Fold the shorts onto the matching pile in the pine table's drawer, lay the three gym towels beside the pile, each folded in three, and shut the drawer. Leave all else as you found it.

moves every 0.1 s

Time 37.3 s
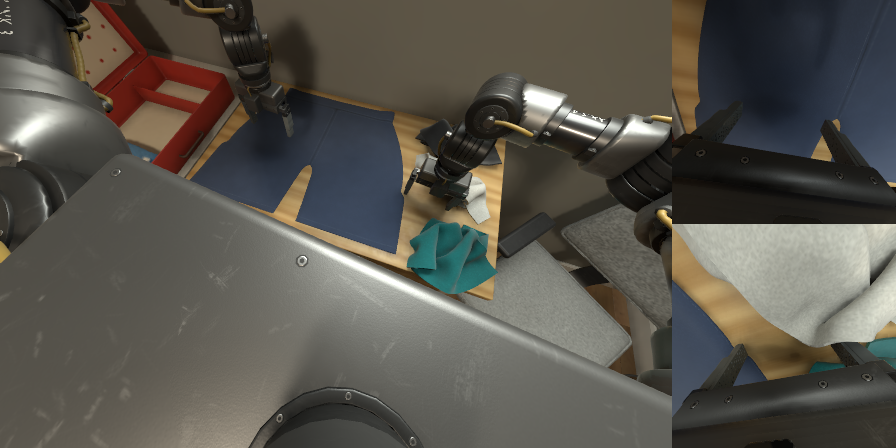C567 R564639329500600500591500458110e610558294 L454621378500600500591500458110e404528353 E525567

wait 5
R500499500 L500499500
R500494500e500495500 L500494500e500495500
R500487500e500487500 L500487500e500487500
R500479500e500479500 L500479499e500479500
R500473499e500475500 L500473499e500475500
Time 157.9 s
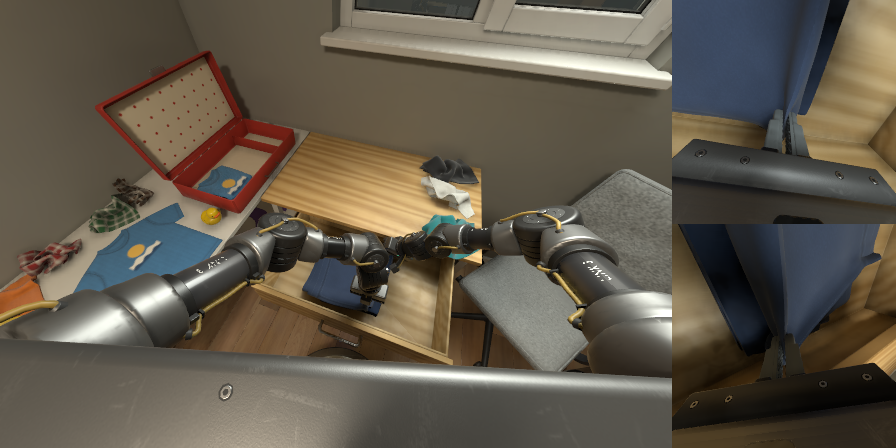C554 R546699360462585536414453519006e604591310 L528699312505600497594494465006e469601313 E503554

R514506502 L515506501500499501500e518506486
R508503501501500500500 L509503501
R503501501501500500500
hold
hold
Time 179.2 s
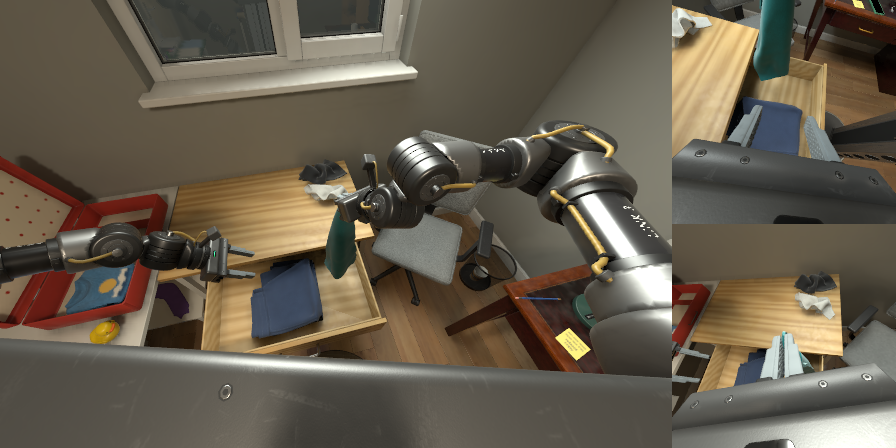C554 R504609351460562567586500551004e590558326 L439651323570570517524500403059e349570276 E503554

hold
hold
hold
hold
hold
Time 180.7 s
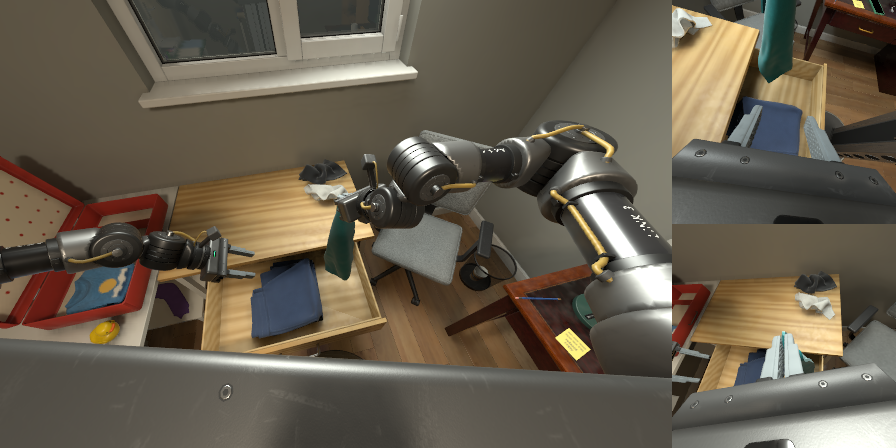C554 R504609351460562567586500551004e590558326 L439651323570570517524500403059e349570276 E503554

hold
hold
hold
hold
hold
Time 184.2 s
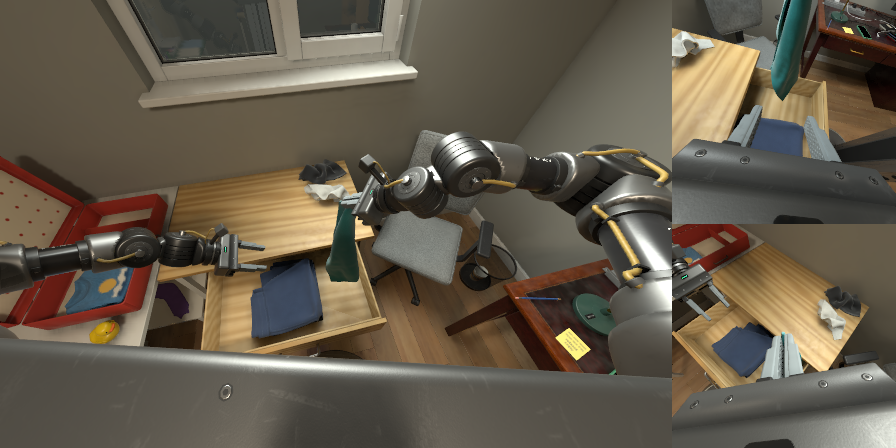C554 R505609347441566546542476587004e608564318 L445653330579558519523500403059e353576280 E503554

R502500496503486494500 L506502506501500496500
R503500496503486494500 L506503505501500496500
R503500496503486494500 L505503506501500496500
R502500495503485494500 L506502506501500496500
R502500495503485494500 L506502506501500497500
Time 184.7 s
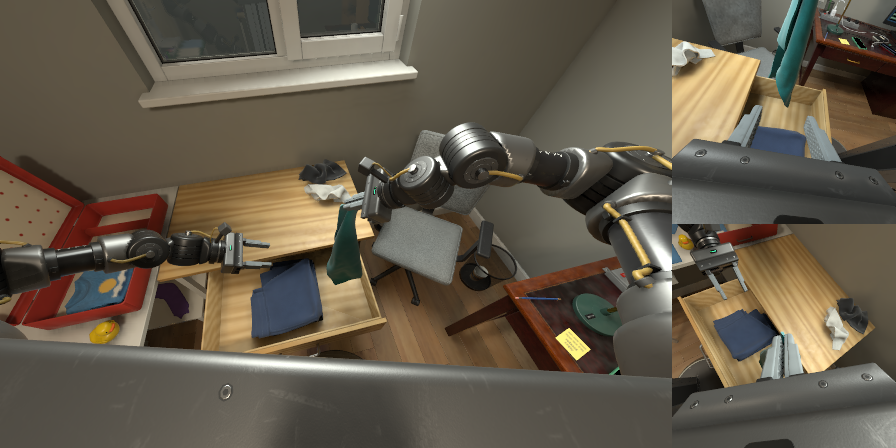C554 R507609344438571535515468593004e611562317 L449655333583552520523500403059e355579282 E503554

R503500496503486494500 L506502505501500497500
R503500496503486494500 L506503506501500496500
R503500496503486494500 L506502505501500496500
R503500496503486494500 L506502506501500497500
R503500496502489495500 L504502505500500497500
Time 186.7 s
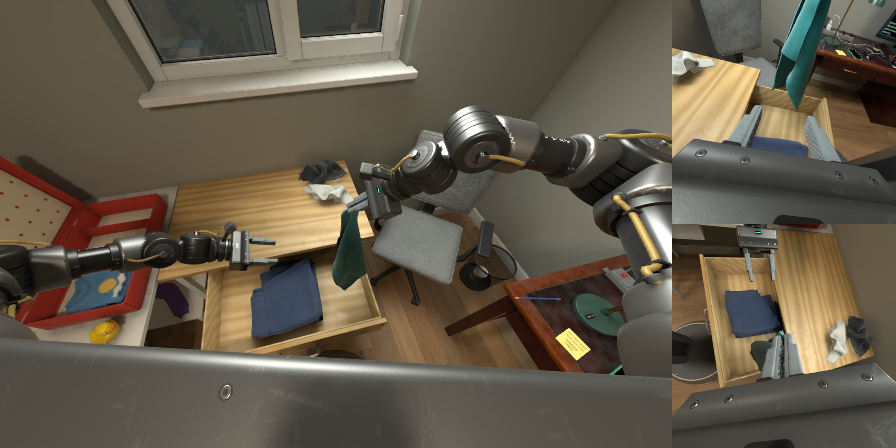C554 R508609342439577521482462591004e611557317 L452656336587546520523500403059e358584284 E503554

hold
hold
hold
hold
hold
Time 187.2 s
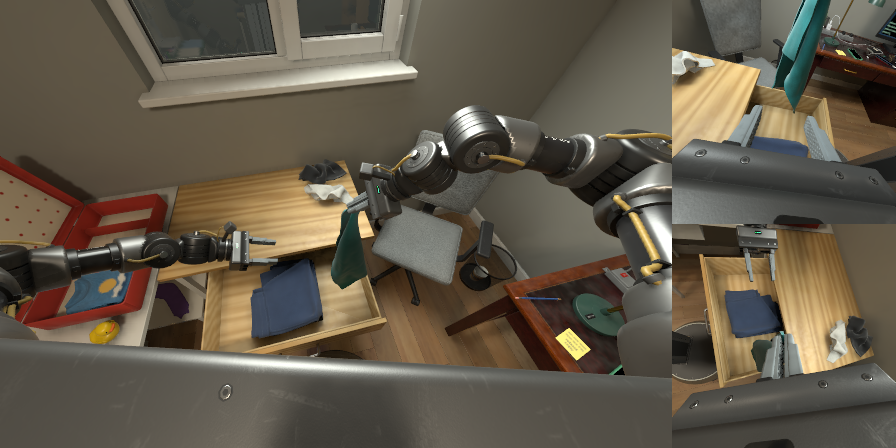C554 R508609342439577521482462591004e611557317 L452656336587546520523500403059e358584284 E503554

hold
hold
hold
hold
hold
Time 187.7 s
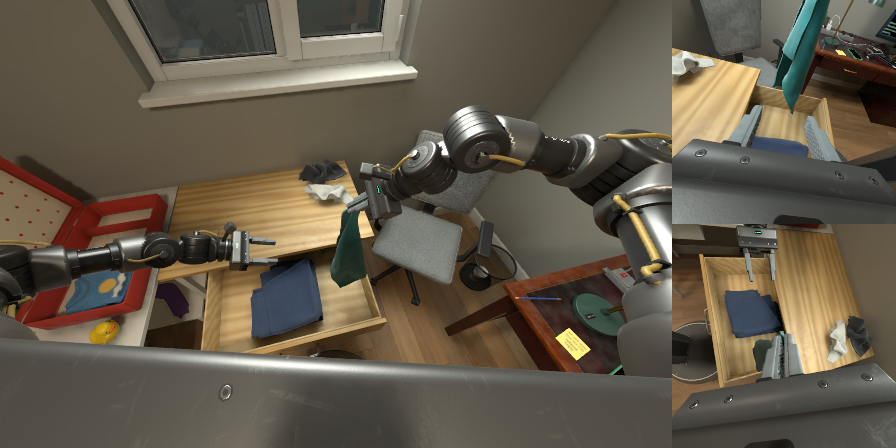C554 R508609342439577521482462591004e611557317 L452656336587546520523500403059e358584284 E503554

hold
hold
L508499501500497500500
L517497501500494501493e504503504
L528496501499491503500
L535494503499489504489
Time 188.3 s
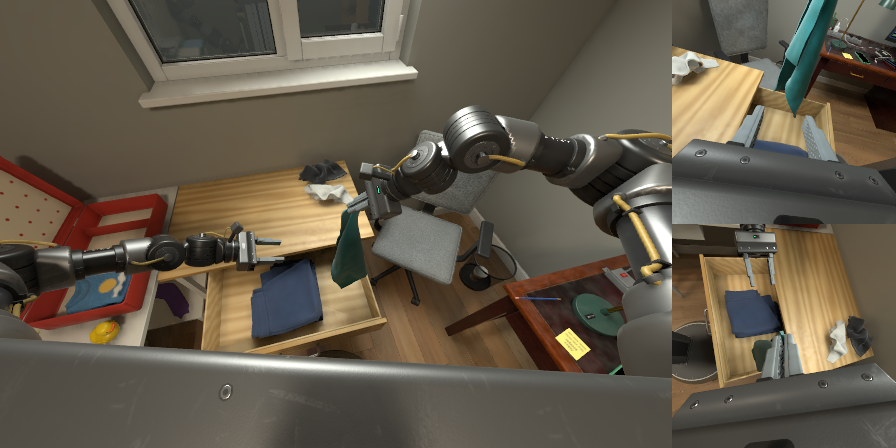C554 R509609342439577521482462591004e611557317 L457656337585547525528500404054e360585286 E503554

L540494502498488504500
L539493503498487503495
L539494503498487503500
L538495502498488504495
L538494502498488504500e530518520
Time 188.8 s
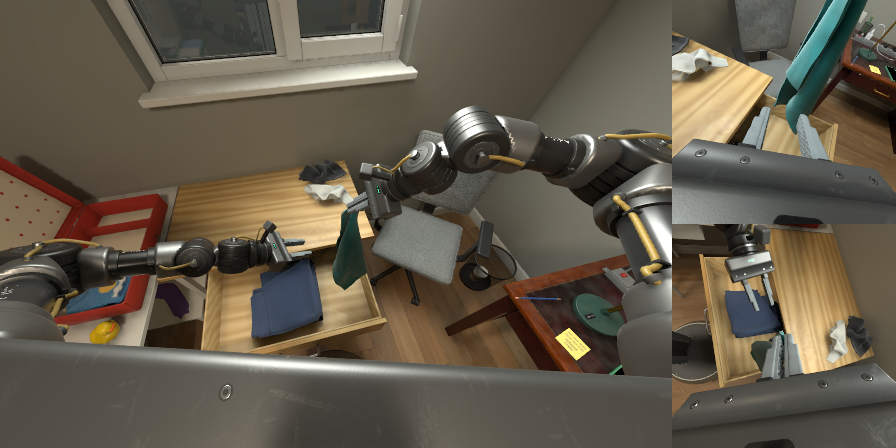C554 R509609342439577521482462591004e611557317 L479653339573554542550499414038e370595292 E503554

L537493502499488504500e532517521
L532495502499490503500
L522497501499492503500
L512498500
L504499500500499500497
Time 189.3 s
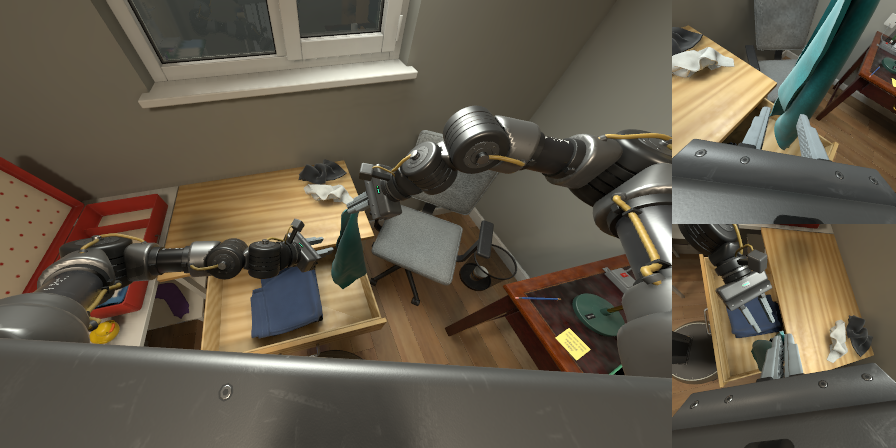C554 R508609342439577521482462591004e611557317 L492650339563558551563500422038e382602300 E503554

hold
L499500500500500500500
hold
hold
hold
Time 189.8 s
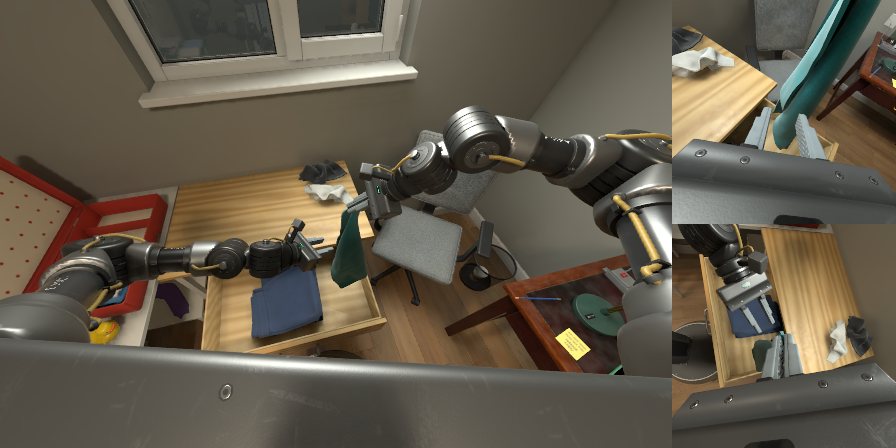C554 R508609342439577521482462591004e611557317 L493650340563558551563500422035e383602300 E503554

hold
hold
hold
hold
hold
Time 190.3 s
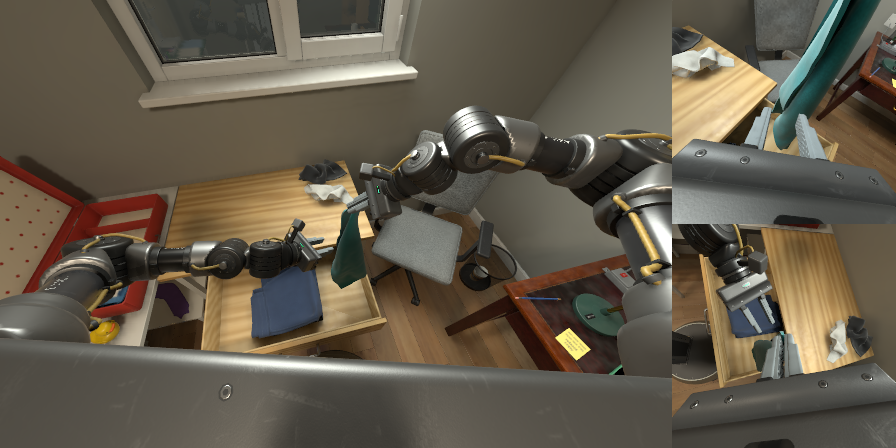C554 R509609342439577521482462591004e611557317 L493650340563558551563500422035e383602300 E503554

hold
hold
hold
hold
hold
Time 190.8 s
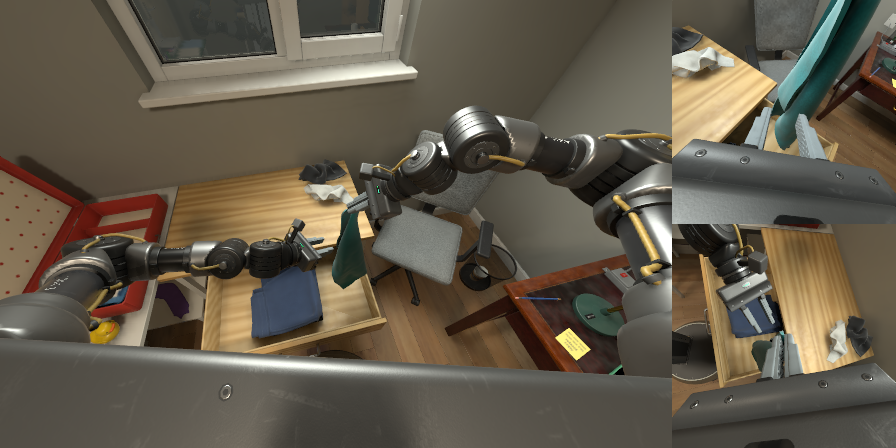C554 R509609342439577521482462591004e611557317 L493650340563558551563500422035e383602300 E503554

hold
hold
hold
hold
hold
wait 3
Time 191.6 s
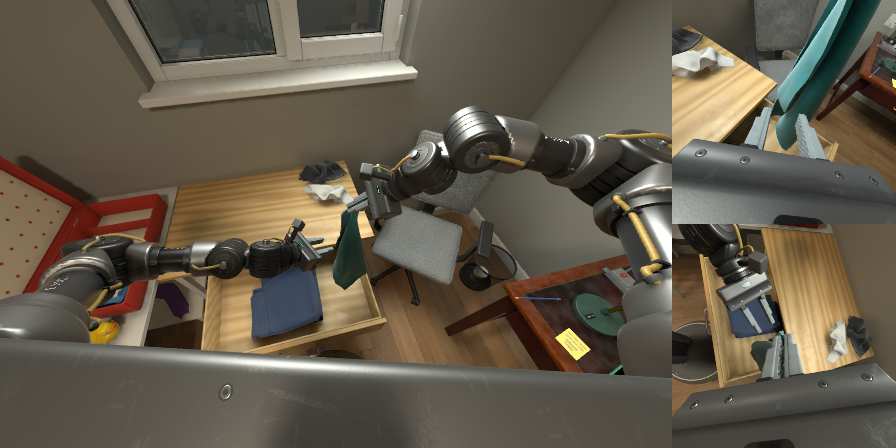C554 R508609342439577521482462591004e611557317 L493650340563558551563500422035e383602300 E503554

hold
hold
hold
hold
hold
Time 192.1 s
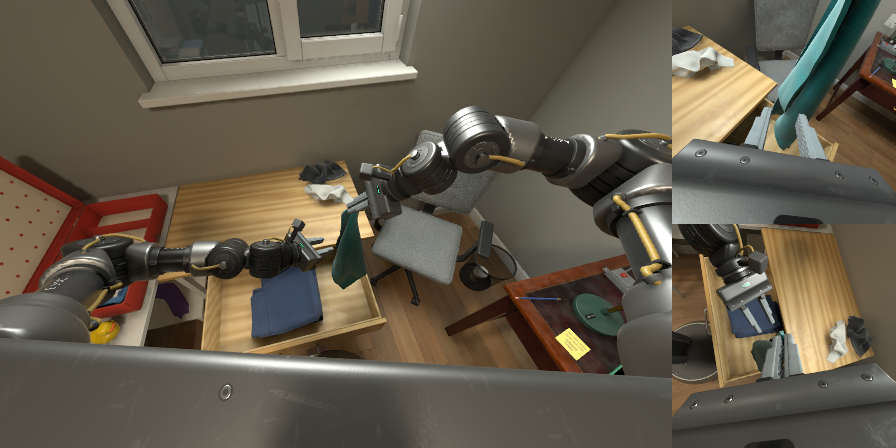C554 R508609342439577521482462591004e611557317 L493650340563558551563500422035e383602300 E503554

hold
hold
hold
hold
hold
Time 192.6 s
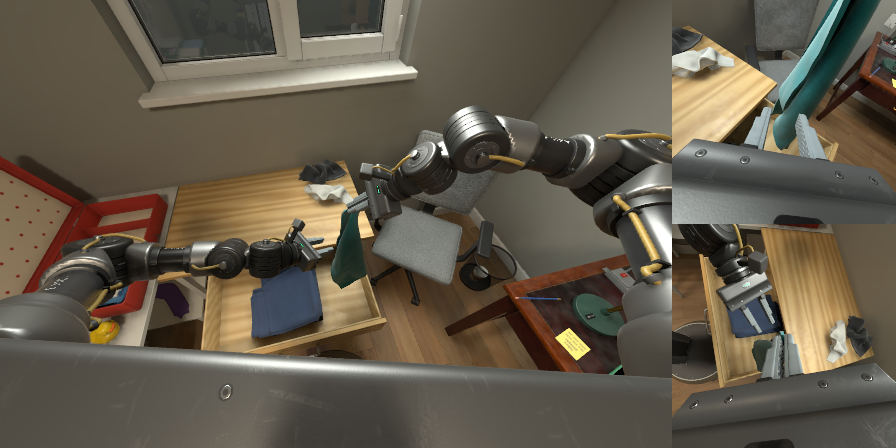C554 R508609342439577521482462591004e611557317 L493650340563558551563500422035e383602300 E503554

hold
hold
hold
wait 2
L501501503
L503503506
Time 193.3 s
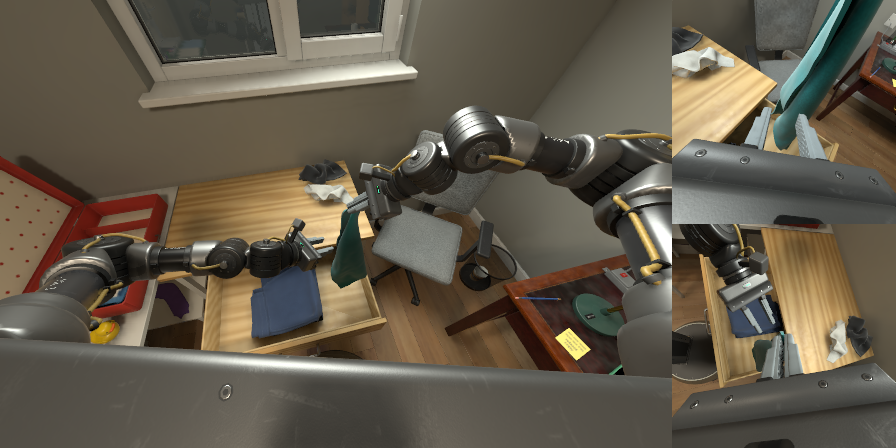C554 R508609342439577521482462591004e611557317 L493651340563558551563500422035e383602300 E503554

L506505510
L507507513
L508508513
L509509512
L510509511
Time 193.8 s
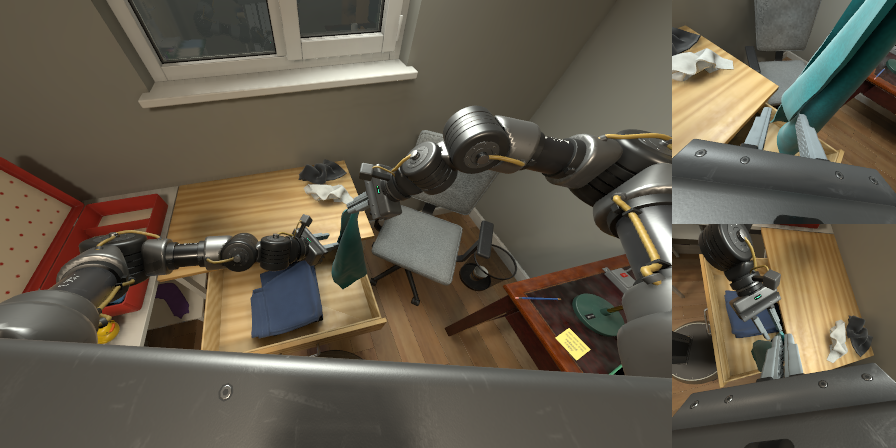C554 R508609342439577521482462591004e611557317 L497655347563558551563500422035e388603303 E503554

L510509510
L511510509
L510510508
L509509506
L507506504
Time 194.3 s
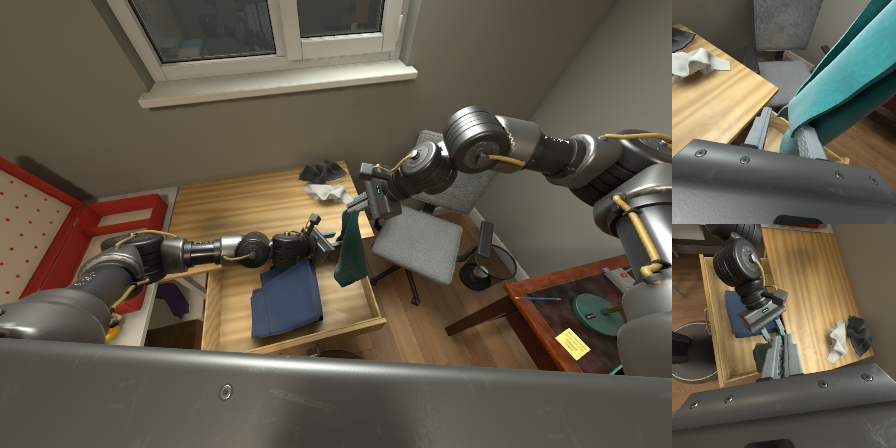C554 R508609342439577521482462591004e611557317 L502660351563558551563500422035e394606305 E503554

L504503502
hold
hold
hold
hold
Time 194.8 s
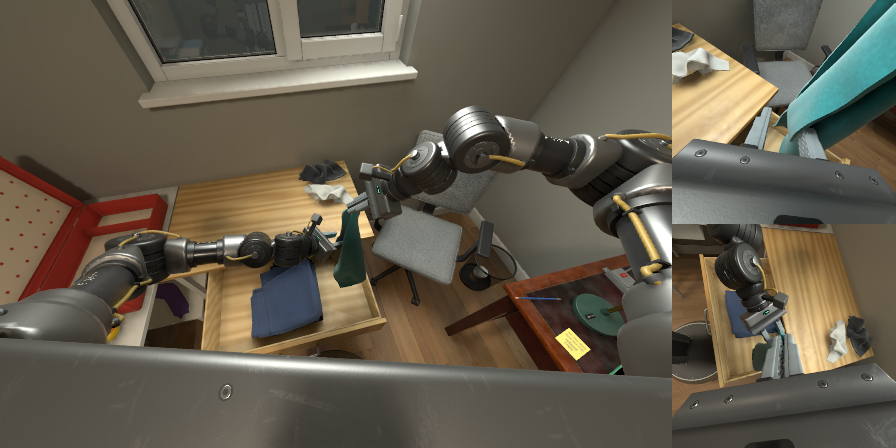C554 R508609342439577521482462591004e611557317 L503660351563558551563500422035e396607305 E503554

hold
hold
hold
hold
hold
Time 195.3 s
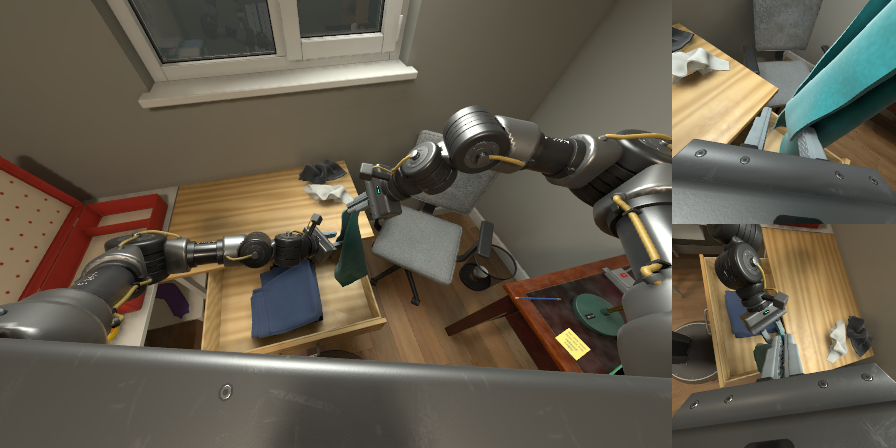C554 R508609342439577521482462591004e611557317 L503660351563558551563500422035e396607305 E503554

hold
hold
L500500500
L501500499500500500483
L503500497
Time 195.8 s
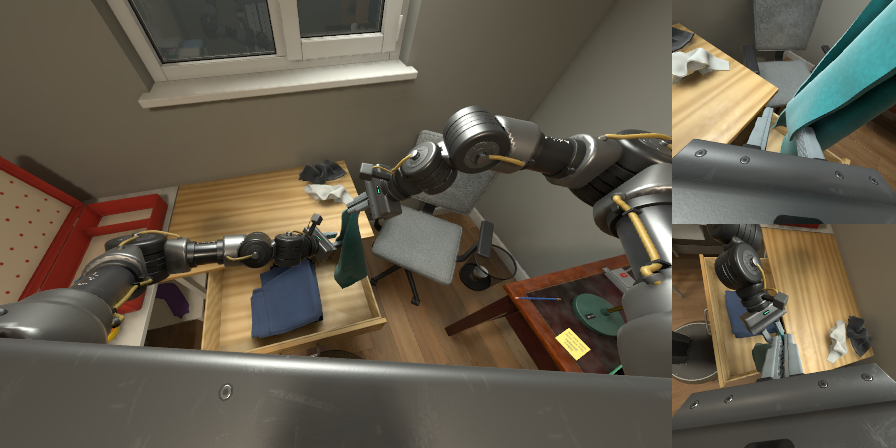C554 R508609342439577521482462591004e611557317 L503660351563558551563500422024e396607305 E503554

L504500495500500500469
L505500494
L504500495e502500501
L502499497
hold
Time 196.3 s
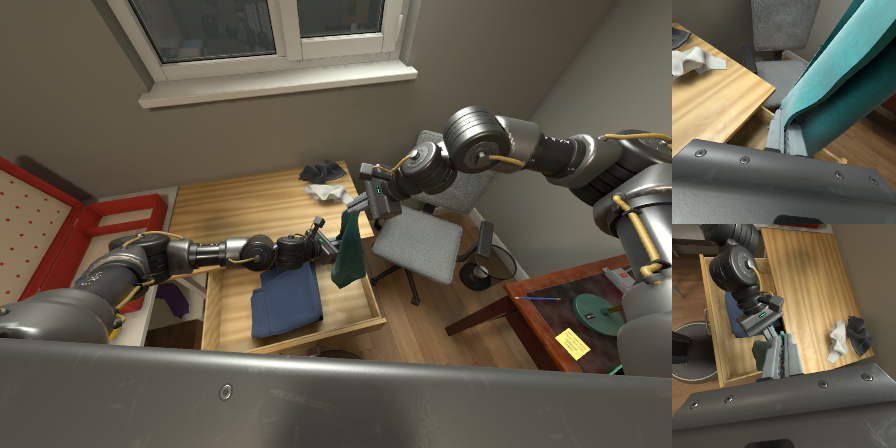C554 R508609342439577521482462591004e611557317 L505660349563558551563500422003e397607305 E503554

hold
L500500500
hold
hold
hold
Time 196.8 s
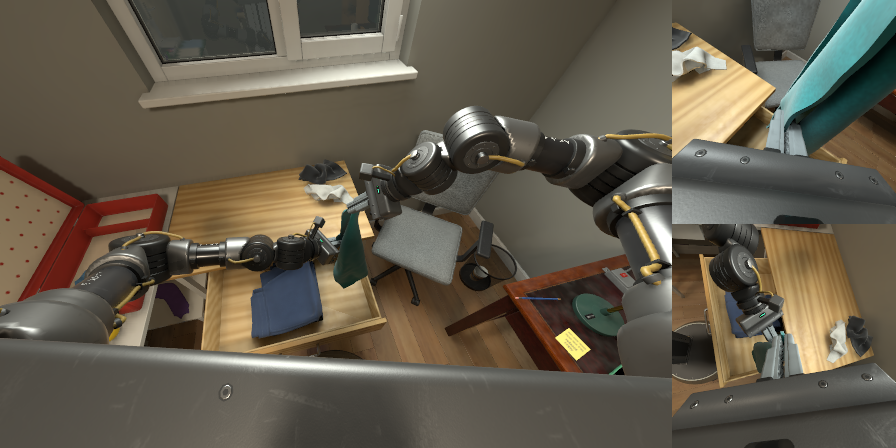C554 R508609342439577521482462591004e611557317 L505660349563558551563500422003e397607305 E503554

hold
hold
hold
hold
hold
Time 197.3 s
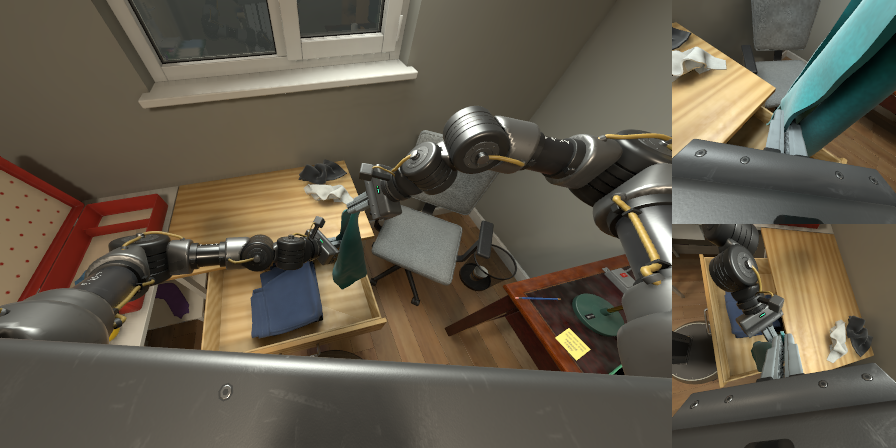C554 R508609342439577521482462591004e611557317 L505660349563558551563500422003e397607305 E503554

hold
hold
hold
hold
hold
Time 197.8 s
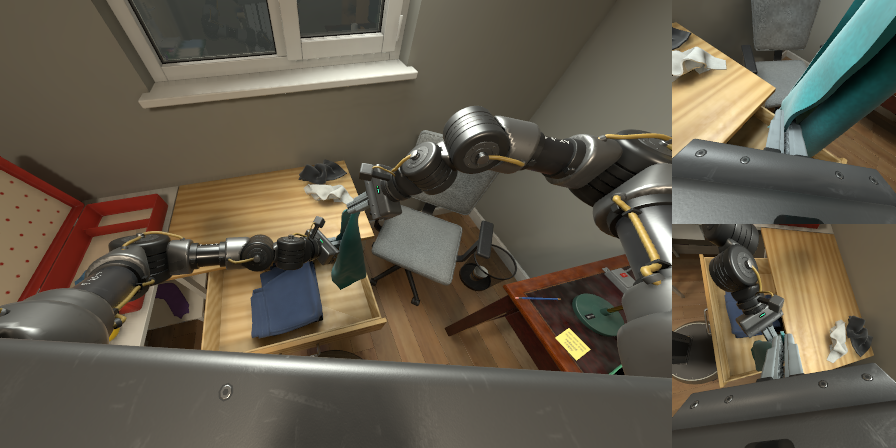C554 R508609342439577521482462591004e611557317 L505660349563558551563500422003e397607305 E503554

hold
hold
hold
hold
hold
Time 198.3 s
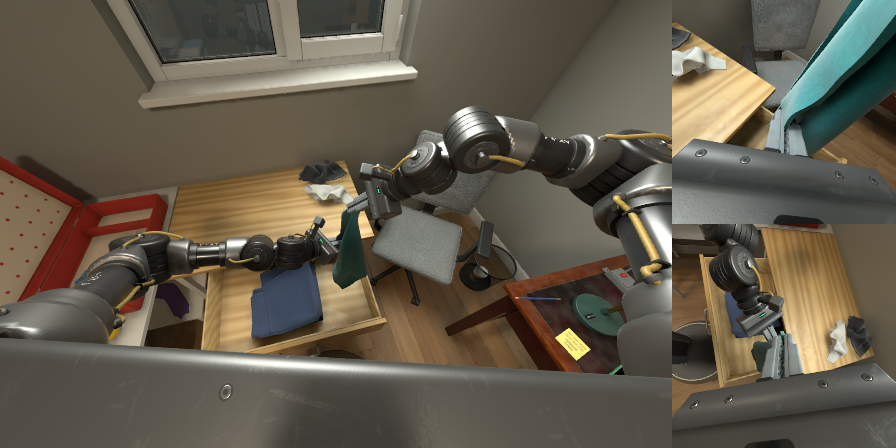C554 R508609342439577521482462591004e611557317 L505660349563558551563500422003e397607305 E503554

hold
hold
hold
hold
hold
hold
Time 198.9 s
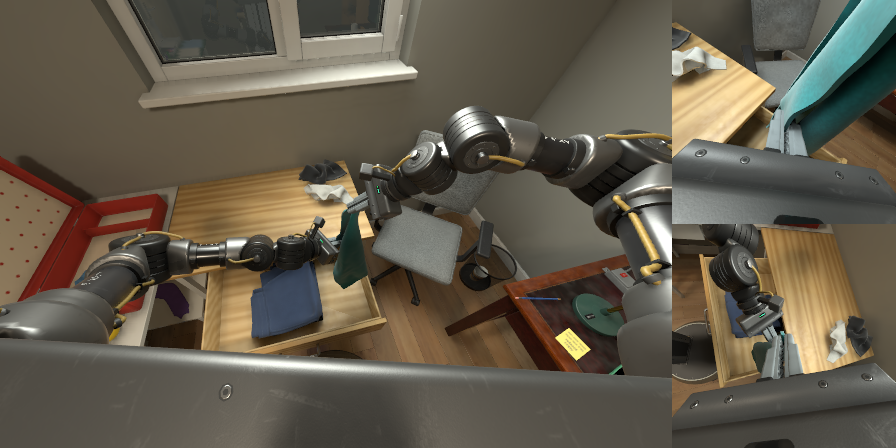C554 R508609342439577521482462591004e611557317 L505660349563558551563500422003e397607305 E503554

hold
hold
hold
hold
hold
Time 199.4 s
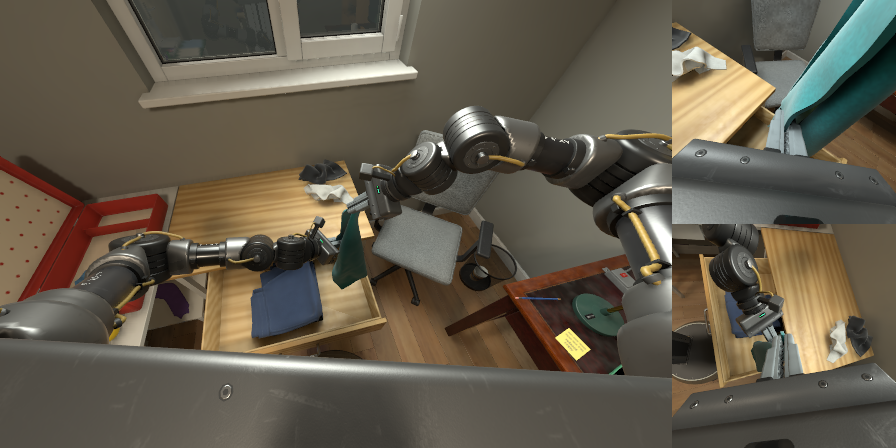C554 R508609342439577521482462591004e611557317 L505660349563558551563500422003e397607305 E503554

hold
hold
hold
hold
R502500503498498499500 L496498495499501502500
R504500507495496498500 L491497490497503504500
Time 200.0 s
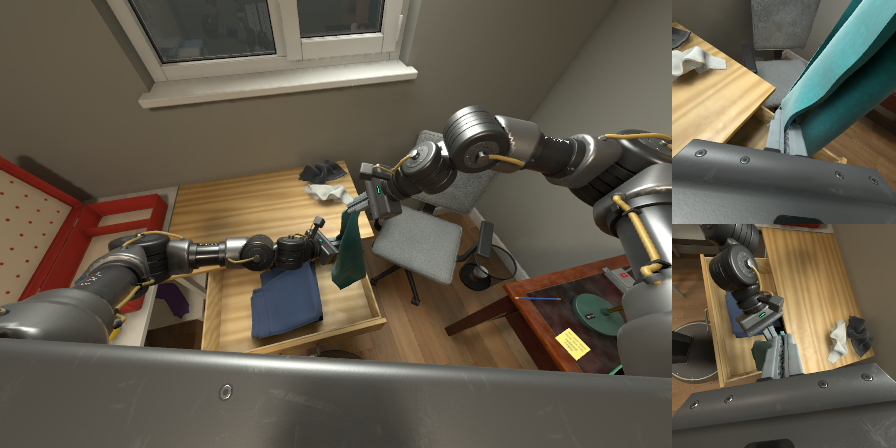C554 R509609342439577519481463591004e611557317 L504660348563559551563500422003e396607305 E503554

R506501511492494496500 L485494485496505506500
R508502512490493495500 L482491482495506508500
R509503511489492495500 L481489481494507509500
R510503510488492495500 L481489483493508510500
R511503507488492495500 L482488485493508510500
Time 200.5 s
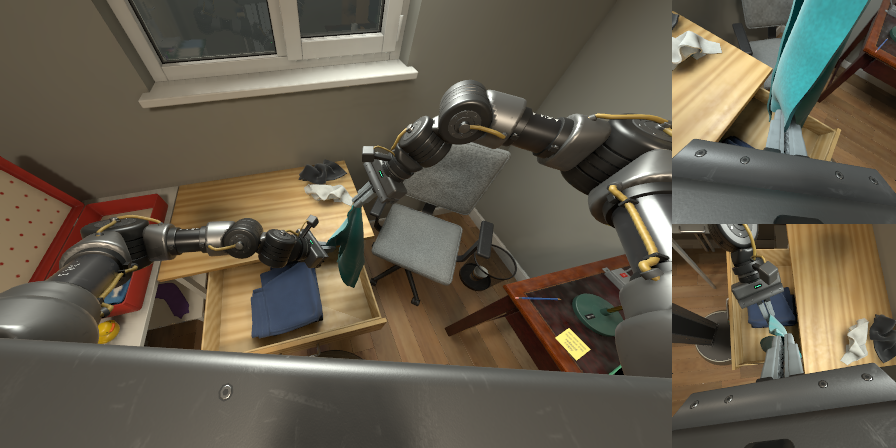C554 R513610348445583497467481593004e606552320 L496655340559571539554501416003e390596310 E503554

R511503505489492494500 L483487487493507510500
R511503503489493494500 L485485489494507510500e504465522
R511503501490495495500e483487507 L486484492494508510500
R511504499494500495500 L487482496495509511500
R512505498498506495500 L488480497496509512500
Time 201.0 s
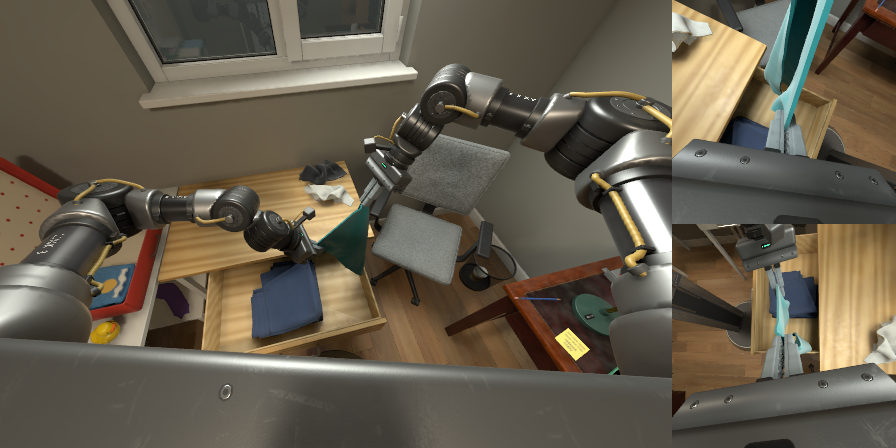C554 R519613349453586478458501591004e598547324 L488648335550583524542501409003e392580319 E503554

R513507496500509495500 L489478498497510513500
R514506495500510495500 L489475500498510513500
R514507492500509495500 L489474502498510513500
R512508491500509496500 L489474502498510512500
R511508490500510496500 L489475503498510512500
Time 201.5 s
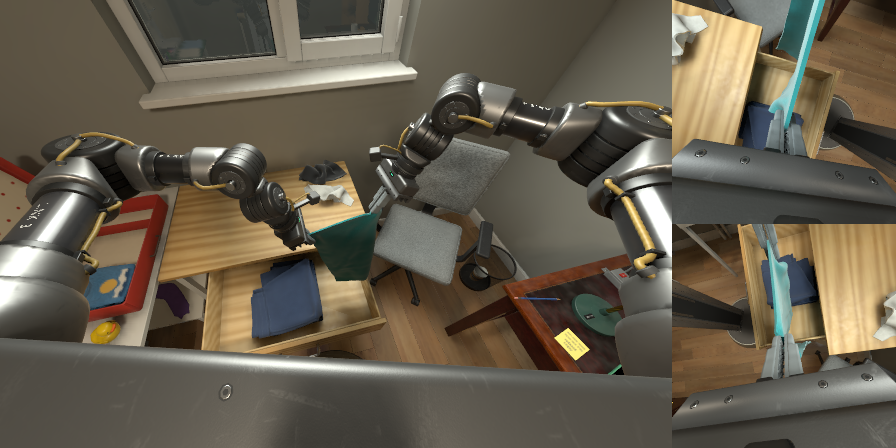C554 R525617346458589485473504596004e604550321 L482636335534593514526505403003e398562327 E503554

R511508490500510495500 L491477504498509512500e519462511
R510507490499510495500 L493481505498510511500
R509506490499511495500 L495484506500511510500e519460507
R508506489498512496500 L497488507502512508500e517462504
R508505488497513496500e508498495 L499488510504513506500e513471502
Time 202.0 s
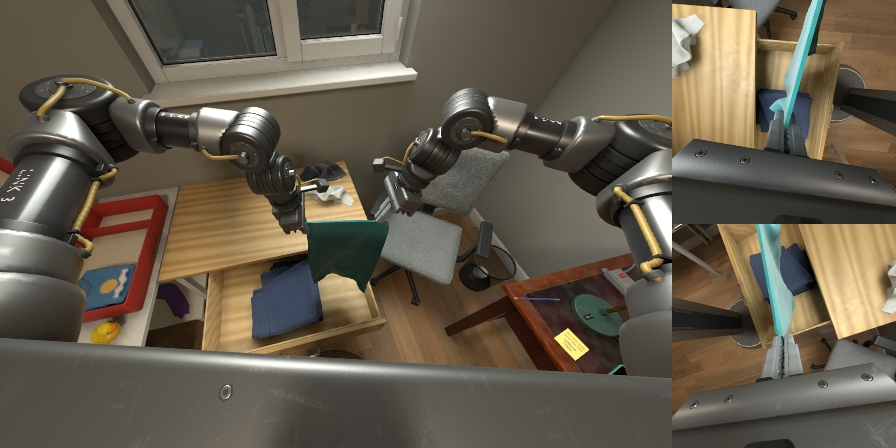C554 R528620341461592491493506600004e609552319 L479626338518598508506507400003e408543332 E503554

R508505486496513496500e508492496 L502491512505514504500
R507503487497513497500e508491496 L503491514505514503500
R505504488497510497500 L503495511504511503500
R504501492498508498500 L503495510504508502500
R504503495 L502501505502505501500
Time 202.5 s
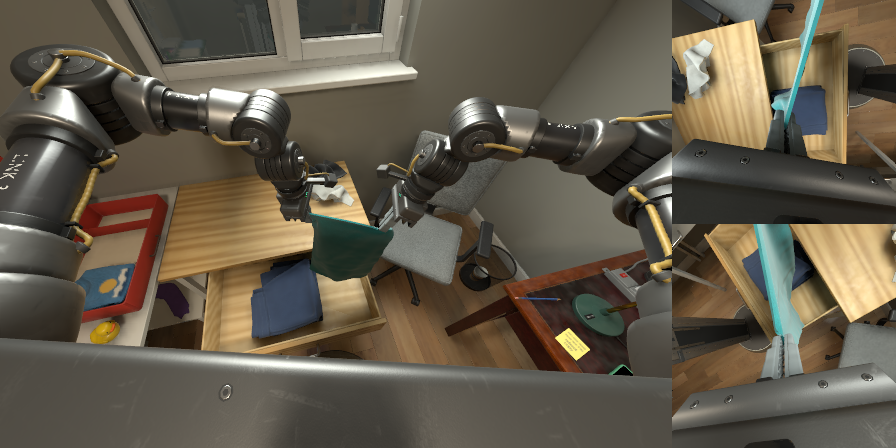C554 R531621335463593494513511599004e612550317 L481622344514598512485514402003e414537333 E503554

R503501498
hold
L498500500
hold
hold
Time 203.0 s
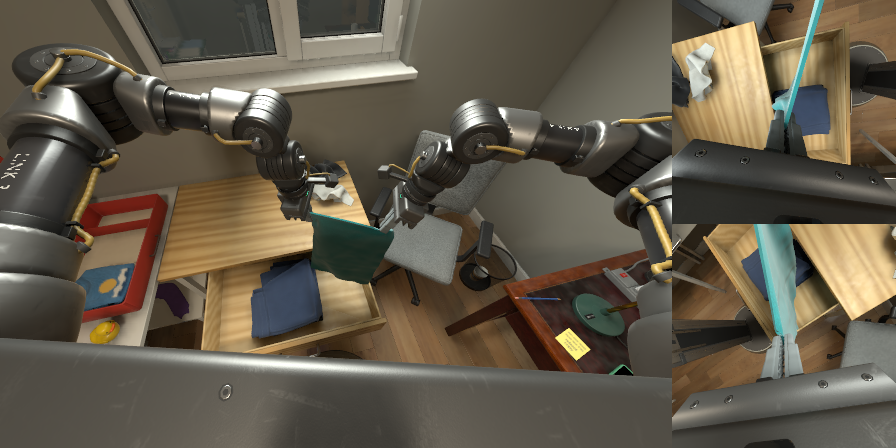C554 R531621335463593494514511598004e613550317 L482622344515598512483515402003e414537333 E503554

hold
hold
hold
hold
hold
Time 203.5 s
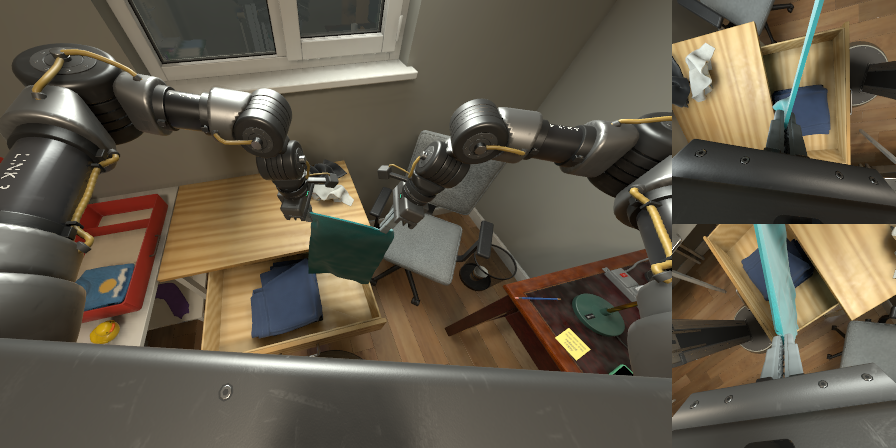C554 R531622335463593494514511598004e613550317 L482622344515598512483514402003e414537333 E503554

hold
hold
hold
hold
hold
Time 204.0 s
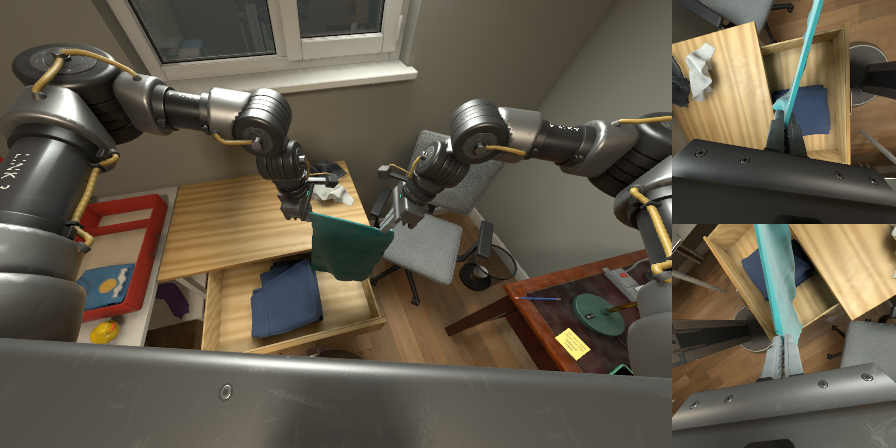C554 R531622335463593494514511598004e613550317 L482622344515598512483514402003e414537333 E503554

hold
hold
hold
hold
hold
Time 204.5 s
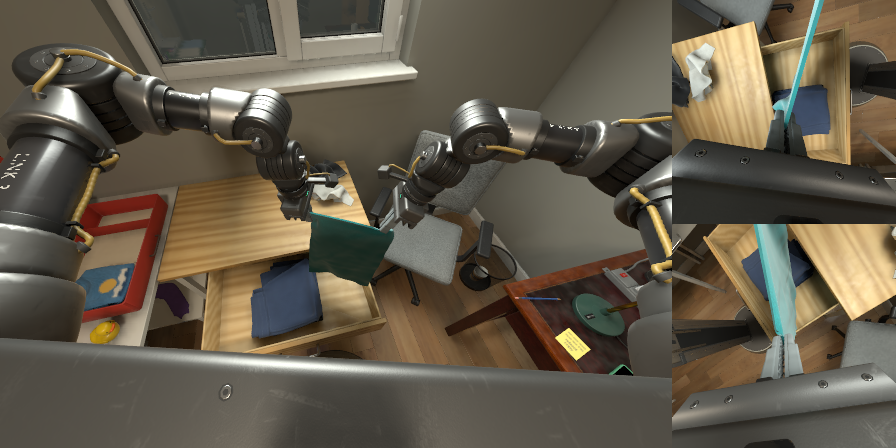C554 R531621335463593494514511598004e613550317 L482622344515598512483515402003e414537333 E503554

hold
hold
hold
hold
hold
